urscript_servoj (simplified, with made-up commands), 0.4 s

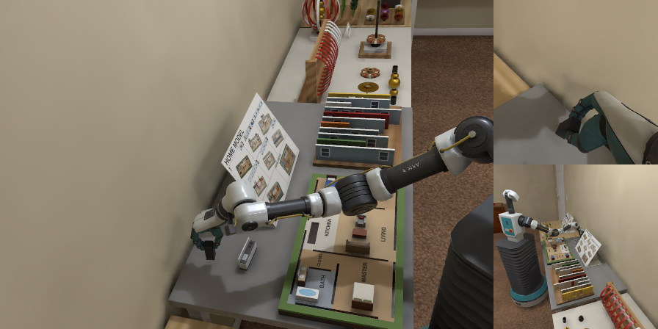R joints 44 36 53 11 -60 23, 578 -627 94, 7 -7 -100, 75 -66 10, 21, tips 15 27 124, 24 62 125, 7 62 125, -10 43 56, -22 41 51. Torso joints 331. Base. Camera 897 208 1078, -40 -67 -62, -80 58 -12
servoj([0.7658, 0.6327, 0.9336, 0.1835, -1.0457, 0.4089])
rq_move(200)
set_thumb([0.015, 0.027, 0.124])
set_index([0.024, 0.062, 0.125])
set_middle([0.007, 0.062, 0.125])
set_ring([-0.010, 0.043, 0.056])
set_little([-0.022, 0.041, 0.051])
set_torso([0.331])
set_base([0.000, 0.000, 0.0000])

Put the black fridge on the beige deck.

servoj([0.6941, 0.6193, 1.0743, -0.0142, -1.2402, 0.7671])
rq_move(240)
set_thumb([0.017, 0.050, 0.117])
set_index([0.022, 0.052, 0.122])
set_middle([0.006, 0.052, 0.120])
set_little([-0.021, 0.041, 0.052])
